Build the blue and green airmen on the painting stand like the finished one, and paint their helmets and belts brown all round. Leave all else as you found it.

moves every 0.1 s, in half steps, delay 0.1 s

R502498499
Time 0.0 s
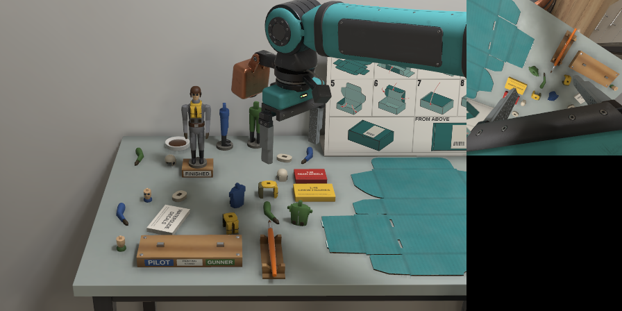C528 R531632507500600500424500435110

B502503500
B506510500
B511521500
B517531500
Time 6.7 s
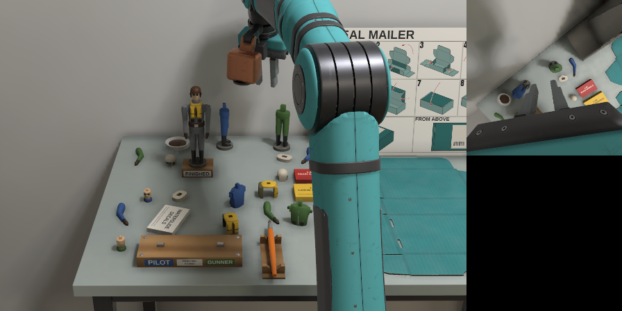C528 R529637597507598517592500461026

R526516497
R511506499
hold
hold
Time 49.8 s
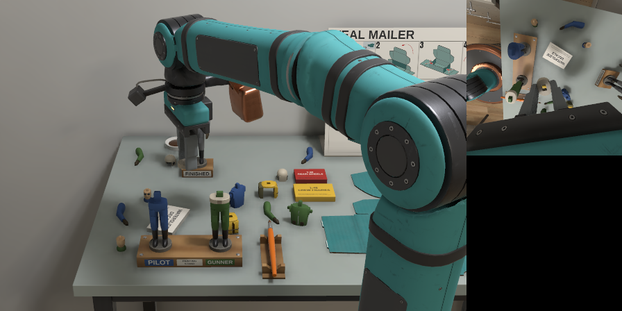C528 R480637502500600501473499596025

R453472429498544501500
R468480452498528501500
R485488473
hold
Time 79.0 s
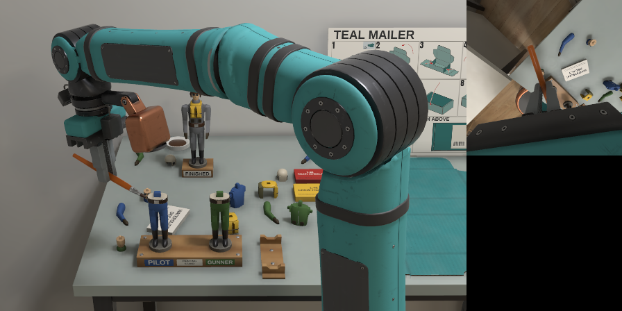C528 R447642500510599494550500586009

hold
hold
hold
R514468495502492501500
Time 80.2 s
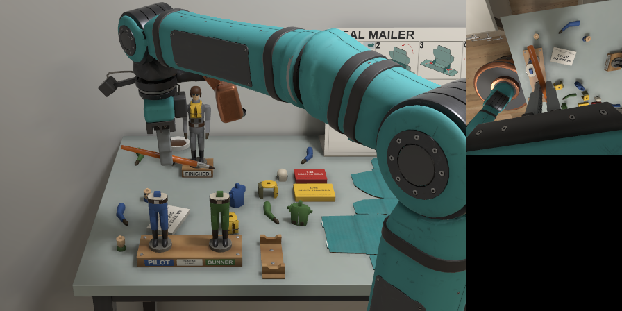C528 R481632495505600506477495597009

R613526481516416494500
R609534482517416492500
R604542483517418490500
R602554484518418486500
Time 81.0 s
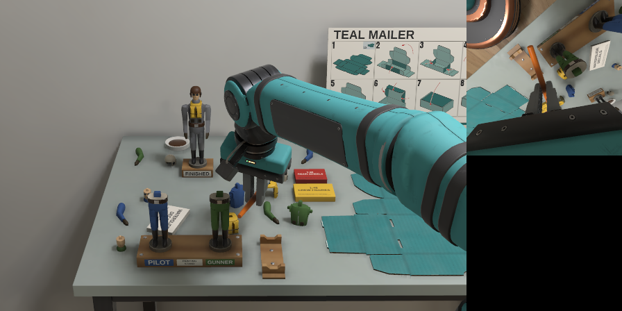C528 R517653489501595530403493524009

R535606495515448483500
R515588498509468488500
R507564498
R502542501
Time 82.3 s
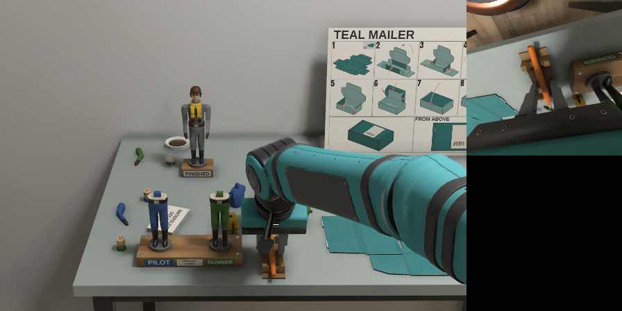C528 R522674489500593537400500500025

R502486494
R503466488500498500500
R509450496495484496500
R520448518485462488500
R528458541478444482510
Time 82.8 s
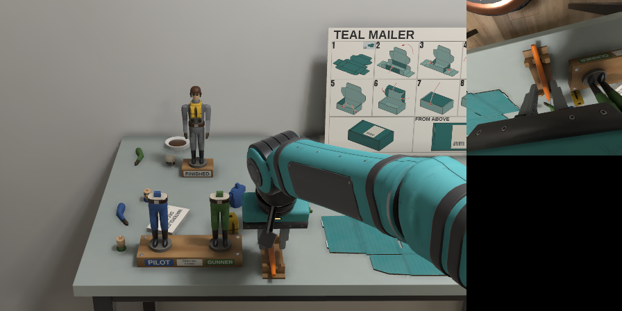C528 R523668488499594535400502493025

R533470555474434481500
R533478555474430482500
R531482554475426485500
R531484554476426487500
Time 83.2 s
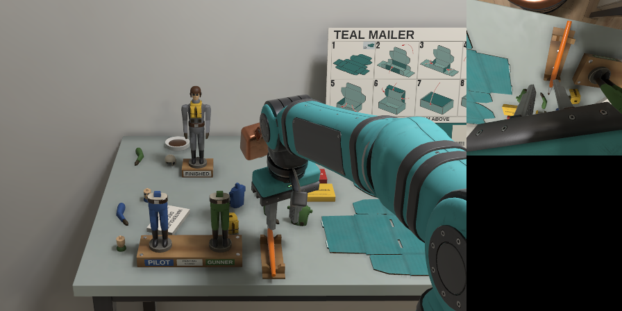C528 R528662498499598519413509452035

R533484555478426490500
R533486555481428493500
R533486555485434496500
R528488549488446499500
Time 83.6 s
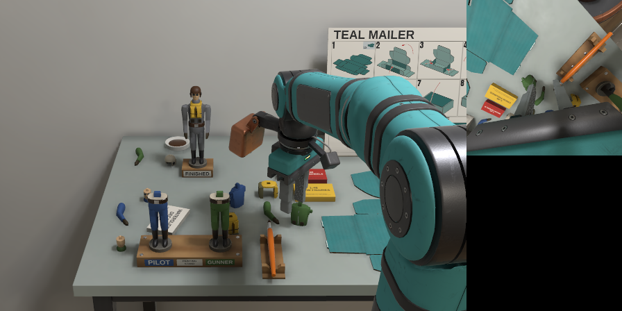C528 R534660508500600505446504416035

R522490541492460498500
R515494527496476499500
R507496512
hold
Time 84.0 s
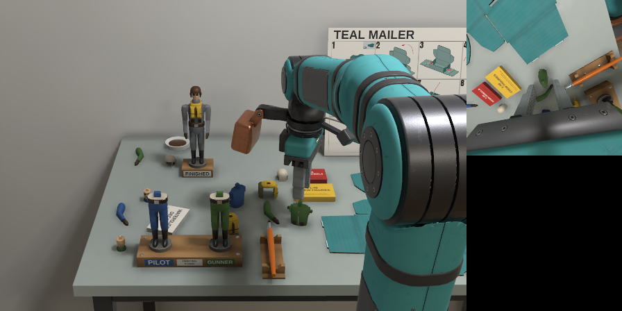C528 R538659516500600500467500406035

hold
hold
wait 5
R499520498500498500500
R497542497
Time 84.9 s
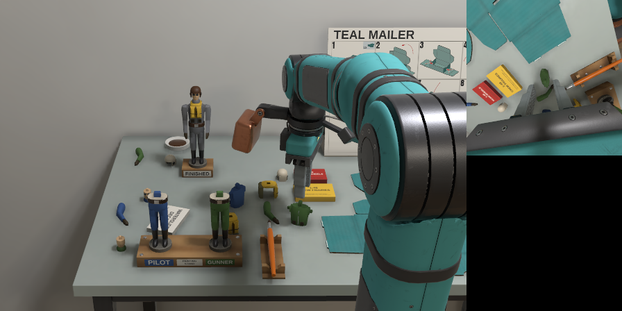C528 R538659516500600500467500406035

R495556496
R497554497
R499542498
R501530498
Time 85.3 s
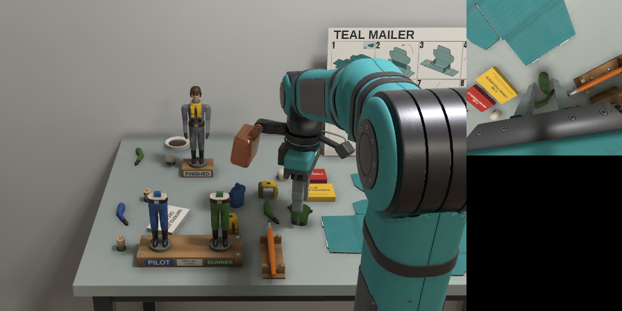C528 R537669516500600500468500405035

R501514498
hold
hold
R501498498500498500464
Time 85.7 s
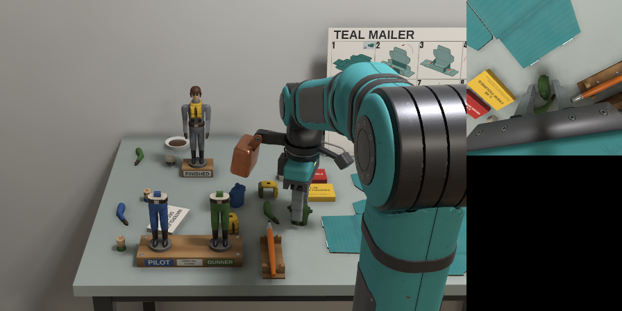C528 R537672516500600500468500405035

hold
R501498498500500500500
hold
hold
hold
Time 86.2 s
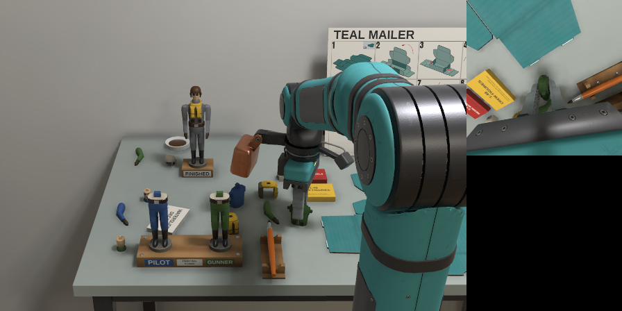C528 R537672516500600500468500405020

R490468491500498500500
R478436484500494500500
R452406464500488500500
R429398450500484500500
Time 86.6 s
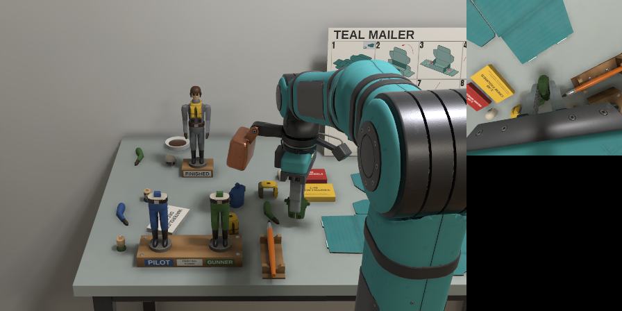C528 R533662513500600500472500404020

R412398437500478500500
R404402433500476500500
R402404432499474502500
R402406432499476502500
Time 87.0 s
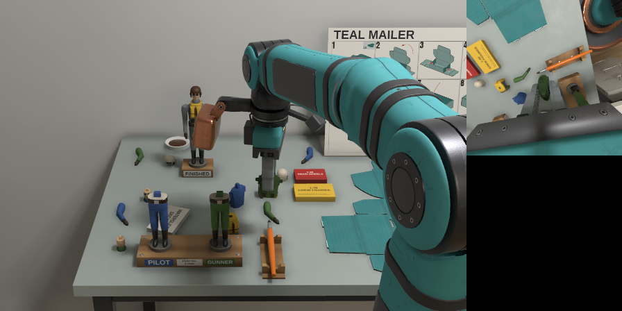C528 R516644501501600501486501401020

R408412436499478502500
R417420440499482502500
R436438454498486501500
R455458469498492501500
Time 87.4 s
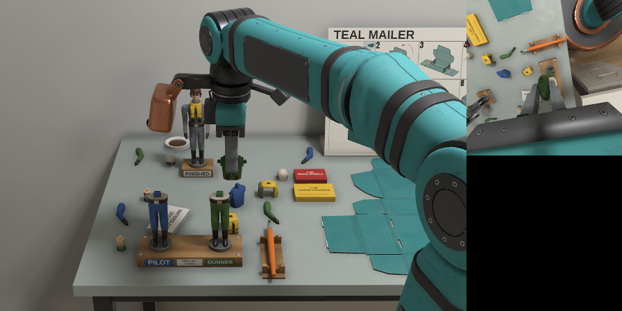C528 R501629490500600501499501400020

R476480483
R489490493
hold
hold
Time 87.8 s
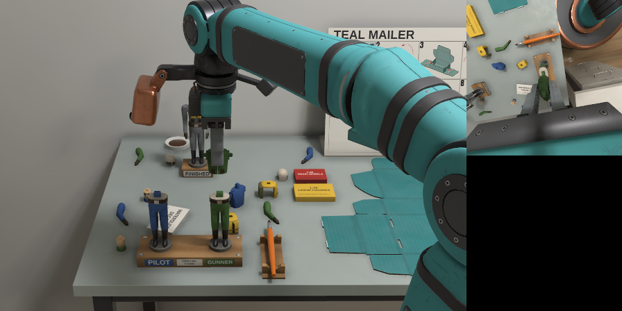C528 R497627488500600500500500400020

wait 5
R504512499
R508528500
R506542500
R504546499
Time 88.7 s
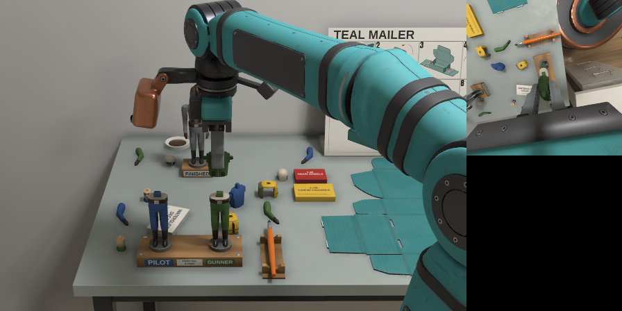C528 R498630489500600500500500400020

R501540498502498501500
R501528498
R501520498
R502518499
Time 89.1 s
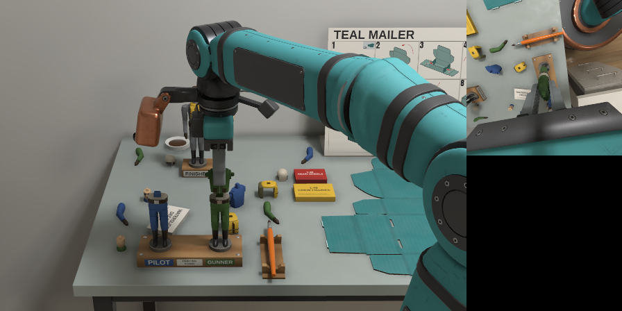C528 R498637489500600500501500400020

R502524499
R501526498
R500526500
hold
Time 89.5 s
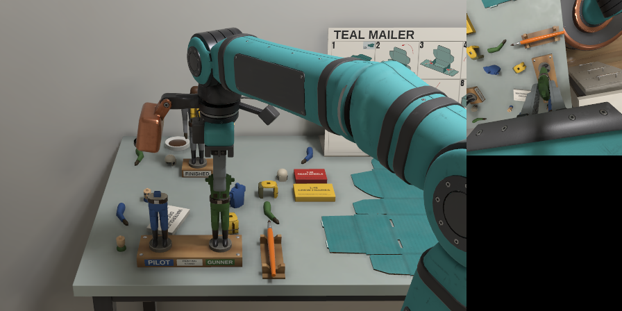C528 R498639489499600501501501400020

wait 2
R501514498
R501504498
R501498498
R502494499
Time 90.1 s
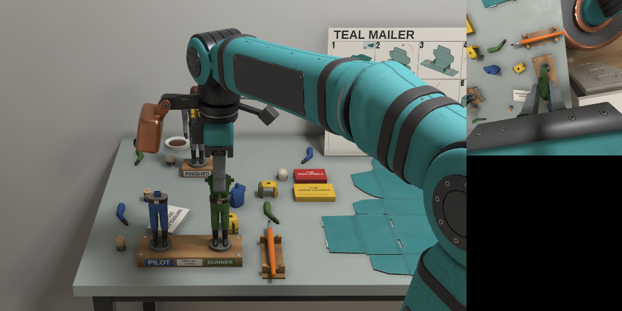C528 R498639489500600500501500400020

hold
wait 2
R501494498501500498513
hold
hold
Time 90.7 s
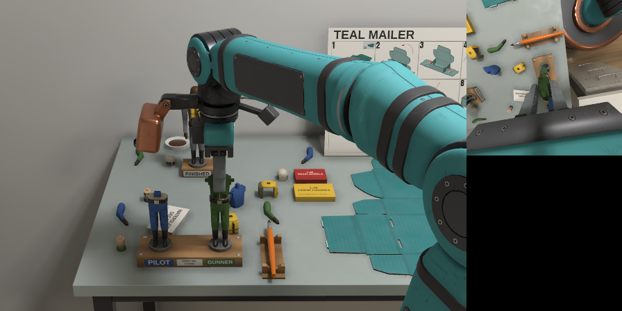C528 R498639489500600501501501400033

hold
R502486499
R502462499
R509442511502512501500
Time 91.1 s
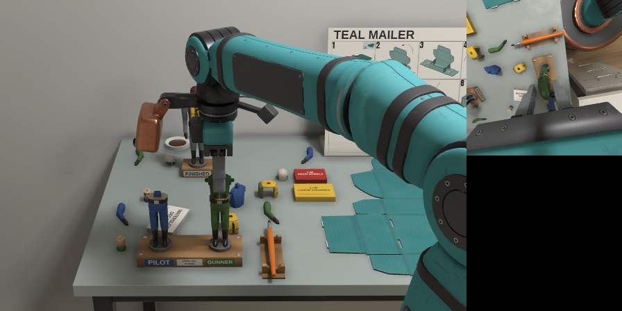C528 R498638489500600501501501400033

R523434531504530501500
R539460556510552503496
R552504576517570505500
R556542584523580506500
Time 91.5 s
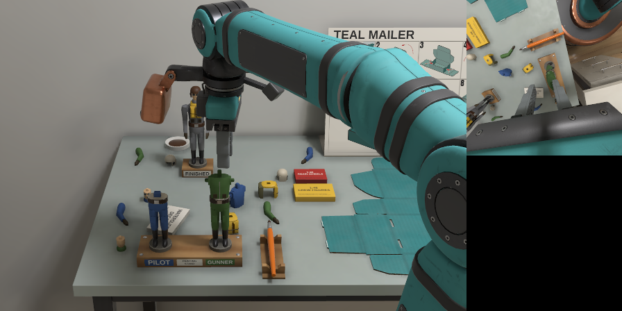C528 R503628496500600504478504402029

R553560579528584510500
R548564573529584514500
R544564568533582517500
R542566567534580522500
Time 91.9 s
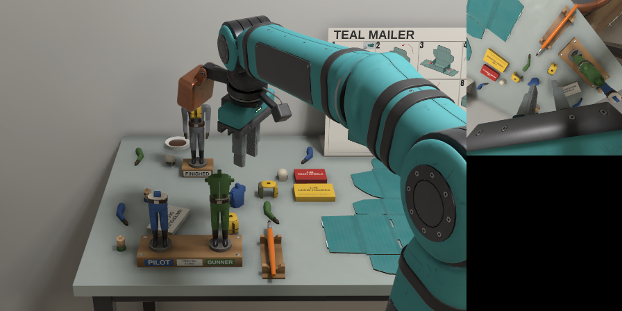C528 R512639511499598521431515429029

R540570567535578524500
R538576564536574528500
R535582561535570530500
R528576551530556527500
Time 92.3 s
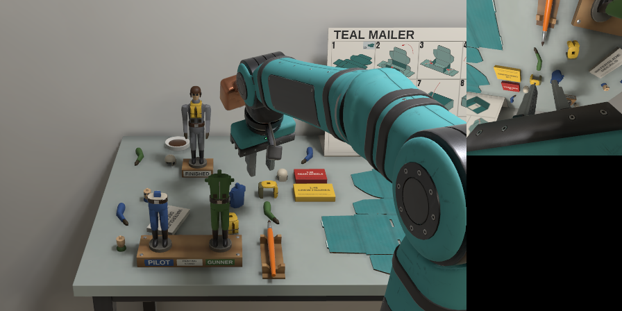C528 R519653524499591541404511474029

R517562536521540520500
R509542519513522512500
R502520507507510506500
hold
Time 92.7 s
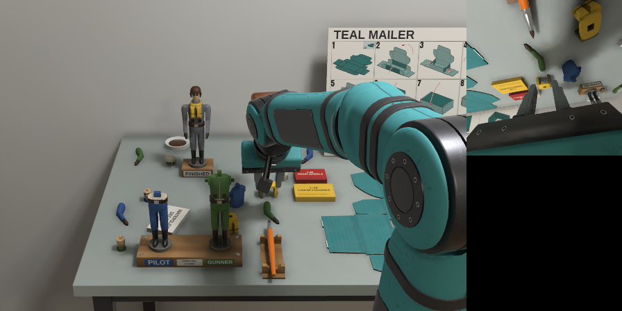C528 R522664530500585552400500499029

hold
hold
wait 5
R500516500
R501534504500502500500
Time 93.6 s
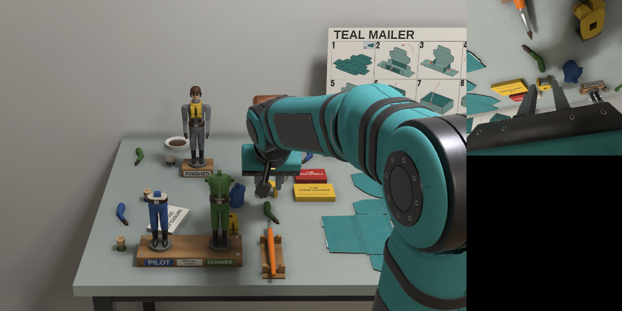C528 R522665530500585553400500500029

R500548508
R500546508
R500536506
R501524504
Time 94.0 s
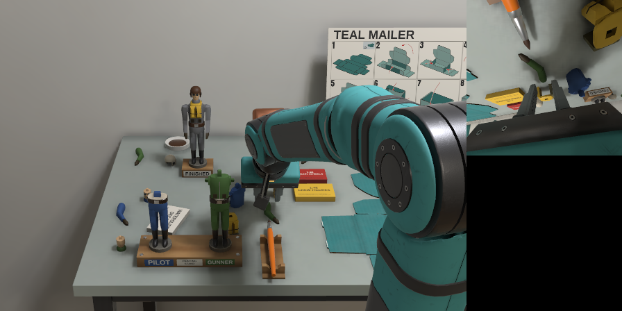C528 R522673532500585553400500501029

hold
hold
R501498498
R501498498502500501471
hold
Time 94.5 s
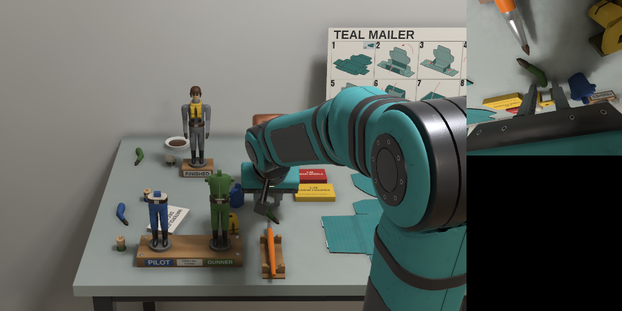C528 R522675533500585553400500500029

hold
hold
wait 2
R503478497493506502507
R508462494487516503500
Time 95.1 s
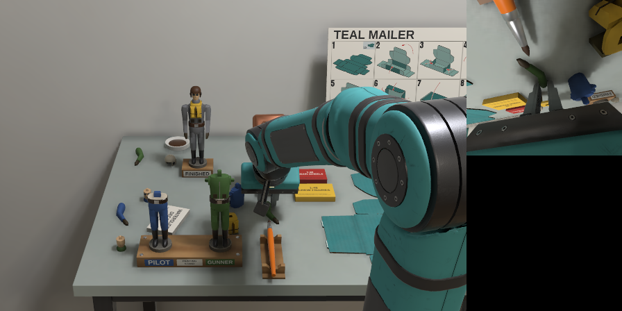C528 R522675533500585553400500501014

R522458489483538502500
R533472486484556500507
R541488486495562496500
R542498489508558494500
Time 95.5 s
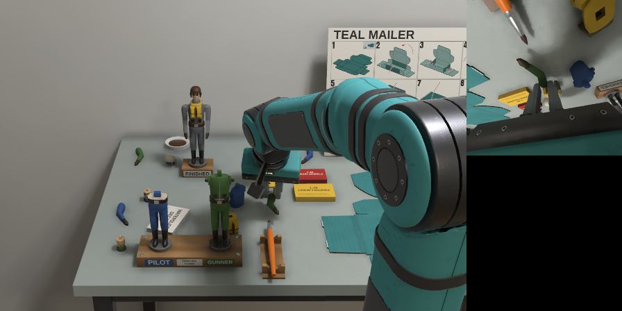C528 R526669531511590543404499526014

R534502490515542492500
R522502494514524493500
R511500497509510496500
hold
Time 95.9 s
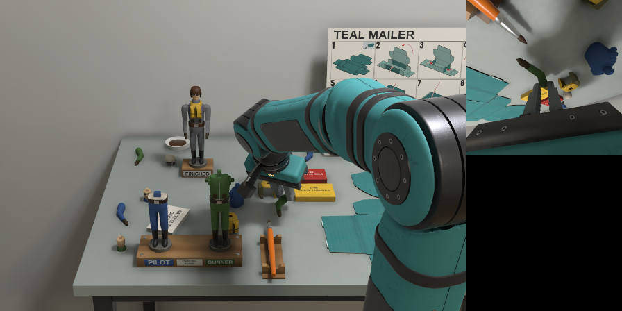C528 R532670530525585545413500549014

hold
hold
R501514502
R503526505
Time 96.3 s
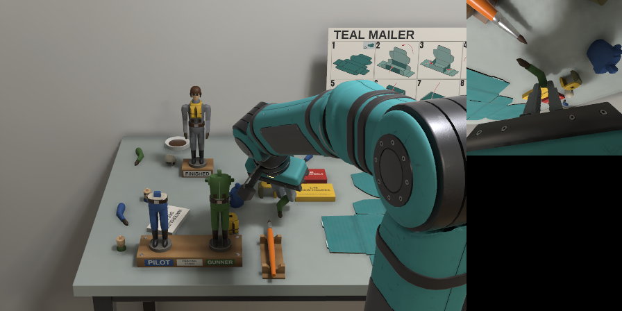C528 R532670530526585546413500550014

R503530505
R503520503501502498500
R502510501
R501502498500500500500
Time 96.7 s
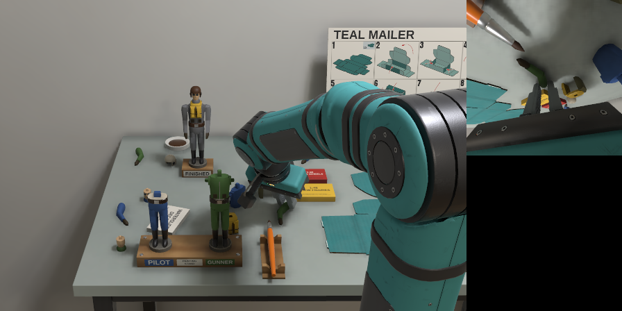C528 R533675531527585546414500550014

R501498498
hold
hold
R501498498500500500515
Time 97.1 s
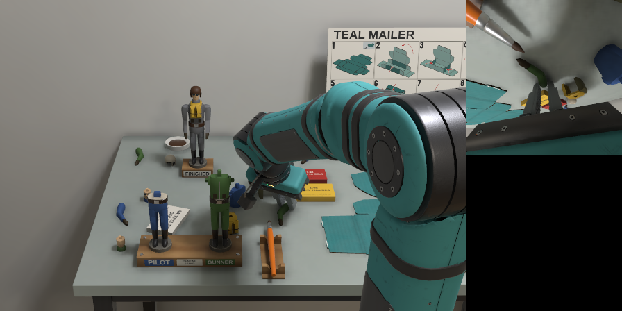C528 R533675531526585546413500550014

hold
hold
hold
R501494498
R497478495
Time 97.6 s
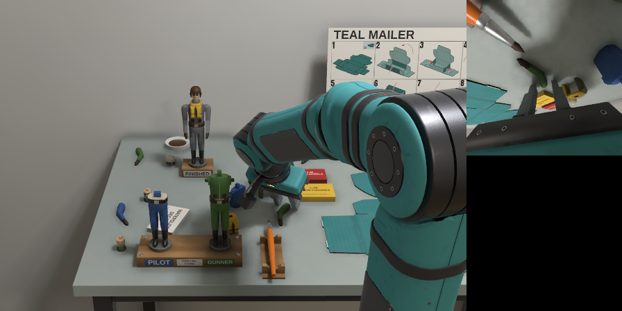C528 R533675531526585546413500550029

R494458490
R493440486497494497500
R494438484489484495500
R493454488478464490500
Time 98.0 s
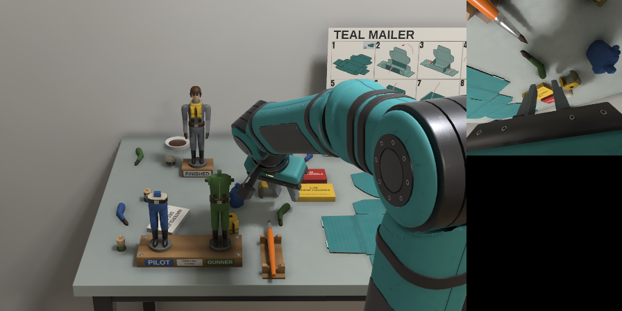C528 R532666529526586545411503546029

R496474493467446485500
R497488495461432485500
R499494496460428487500
R501496498461426491500
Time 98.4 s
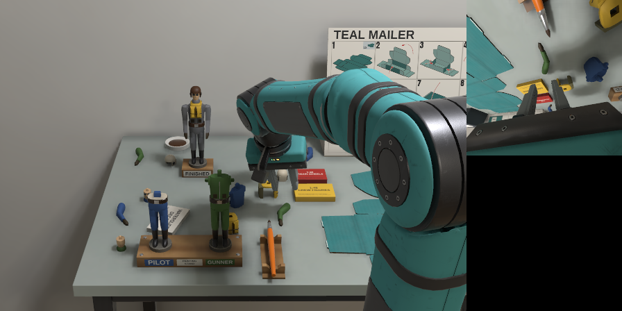C528 R531663528519593533402518506029

R501500498462426494500
R501500498463426498500
R501502498465424501500
R501500498468424504500
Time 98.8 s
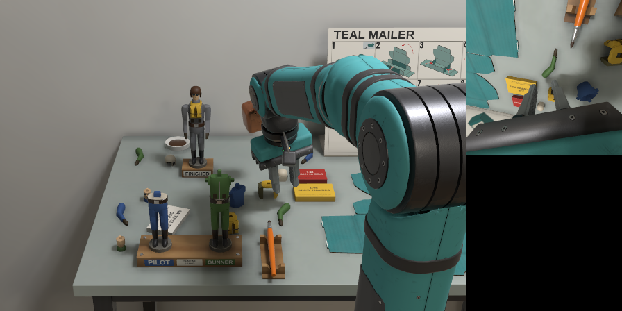C528 R531663528509598516412516456029

R501502498469424508500
R501502496470424511500
R499502496471422515500
R499502496474422518500
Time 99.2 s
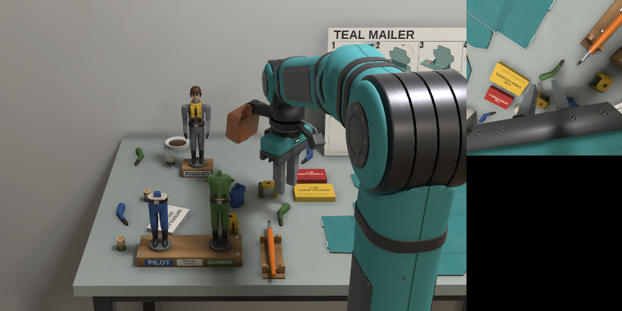C528 R531664528499600499444499417029

R499500496475424522500
R499500498479424525500
R499500498480424528500
R499500496481426532500
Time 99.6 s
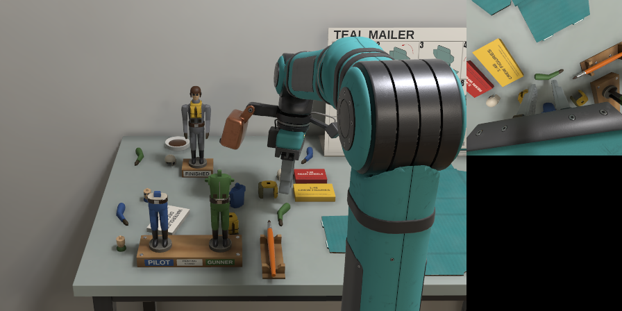C528 R531664527489598482492481402029

R501500496482426535500
R501500496486428538500
R501500498489428541500
R501500498490430545500
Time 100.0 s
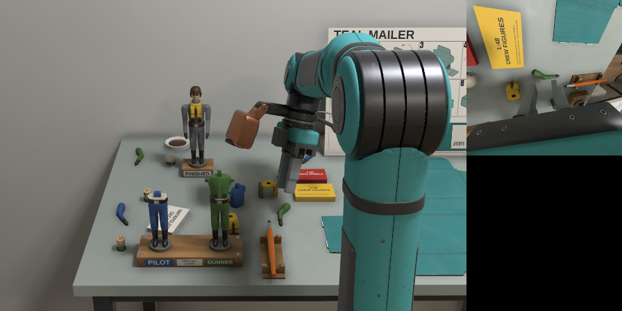C528 R531665527479591465543476413029

R501500498492432545500
R501500498494438546500
R502500499497446543500
R502500501497460532500
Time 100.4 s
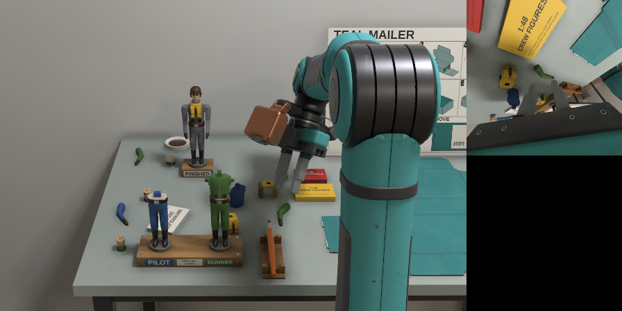C528 R531665527471582451579492439029

R502500501500472523500
hold
R499498498501494504500
hold
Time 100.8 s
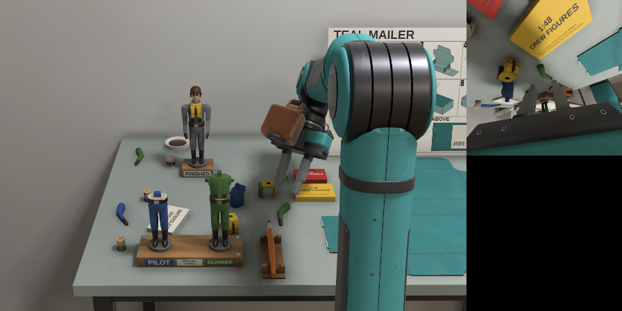C528 R531666528469579447587500450029

hold
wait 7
R499496496
hold
hold
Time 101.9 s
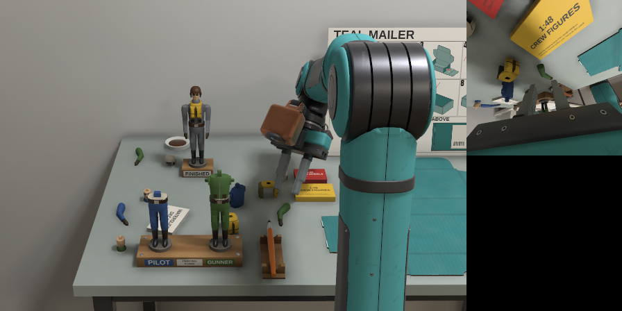C528 R531666528469579447587500450029

hold
R499520498493502504500
R497542495487502509500
R499552498485502508500
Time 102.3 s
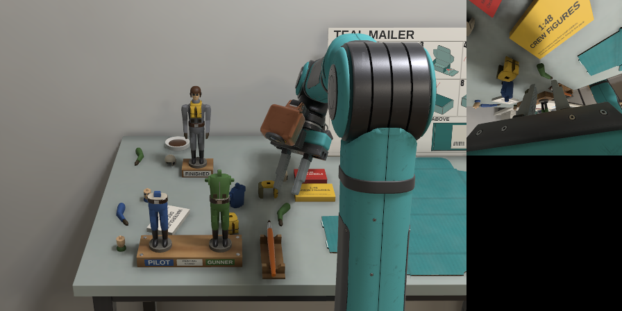C528 R531668527468577445586500449029

R499538498488500507500
R499520496
hold
hold
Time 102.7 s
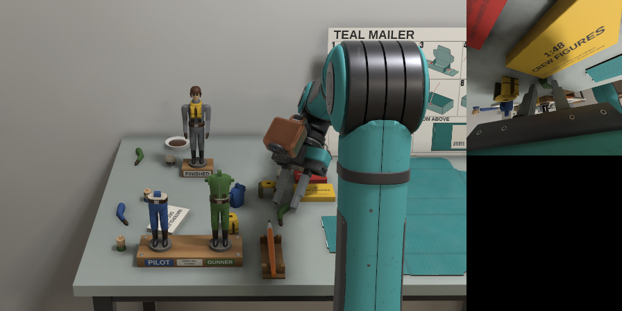C528 R531675527465571440586500449029

hold
R500498500500500500471
hold
hold
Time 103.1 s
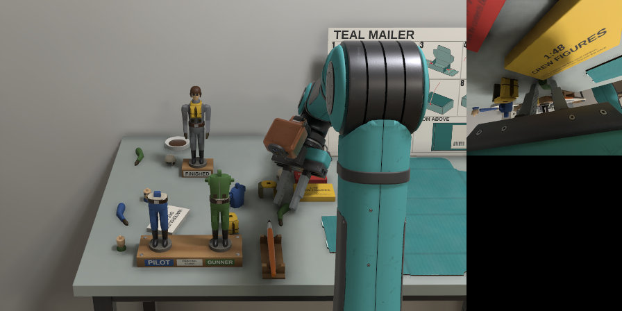C528 R531675527465571440586500449014

hold
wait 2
R495470495504504495507
R486440490506506487500
R463416475512514470500
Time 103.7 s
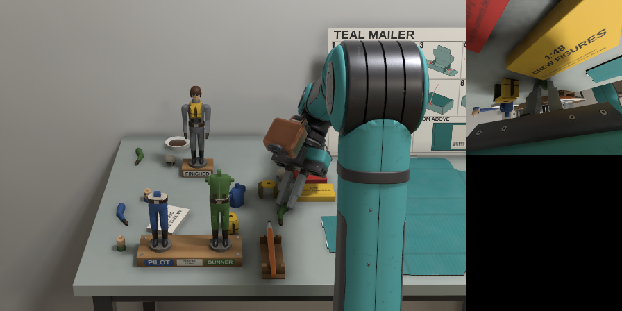C528 R530672527465572441585499448014

R442414461516520455507
R426418453523526440500
R420426449528530435500
R422436450530532434500
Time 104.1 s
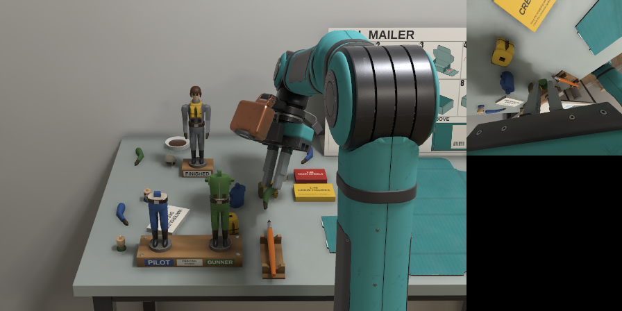C528 R519657520484587453574480436015

R426440451532532434500
R430446452534532435500
R431448450536534435500
R429448448540534436500
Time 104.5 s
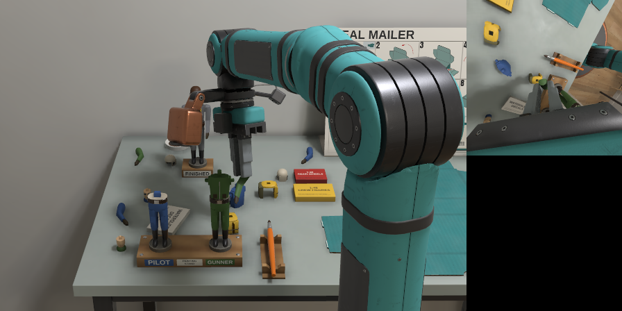C528 R506646512517595473547469418015

R426448445542532437500
R424448438542532439500
R423454431542530443500
R437472427538526450500
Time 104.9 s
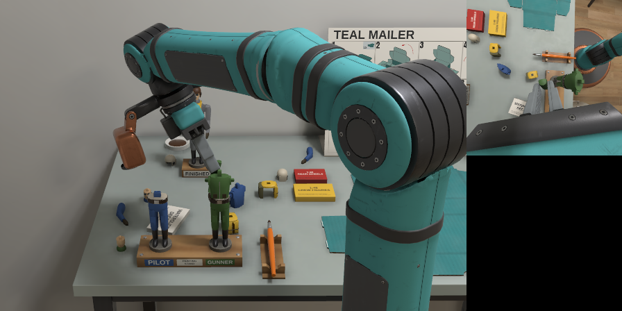C528 R492637501551586491517480403015

R455492428532522459500
R486512446522516471500
R510522472513512481500
R517518490506506491500
